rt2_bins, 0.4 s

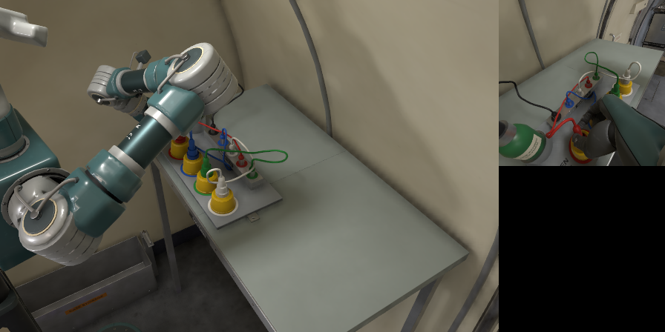R 457 101 103, 57 29 -77, 24 -95 -19, 2, tips 16 35 124, 16 59 124, 7 46 62, -10 43 56, -20 38 54. Base. Camera -13 -707 794, 49 56 -67, 75 -66 0

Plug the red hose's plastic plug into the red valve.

0 123 132 128 103 87 131 255 128 128 128 128 128 128 128 128 128 128 128 128 128 128 128 128 128 128
